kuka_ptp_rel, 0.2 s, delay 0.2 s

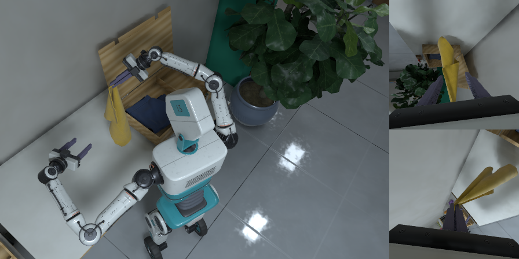R joints 146 1 -125 58 2 57 79, 496 165 1362, 19 76 -62, -58 -42 -69, 3. L joints 109 113 -87 107 143 -72 124, 375 400 1170, 57 -72 -41, 79 62 0, 70. Torso joints 375. Base. Camera -505 532 2528, 42 -40 -82, -54 -83 13

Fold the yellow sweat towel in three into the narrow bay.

R: GRIP(0.1)
